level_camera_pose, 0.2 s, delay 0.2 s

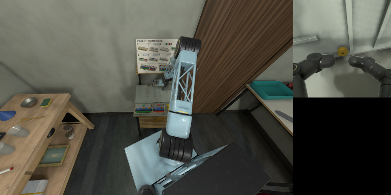R 190 894 915, -7 87 49, -97 -16 16, 23, tips 0 -25 158, 30 125 157, 0 22 160, -30 125 157. Camera 936, 0 78 63, 100 0 0
R547723479493587549403484516023t500500500i500500500m500500500r500500500

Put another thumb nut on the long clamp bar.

R546730483493587549403484516023
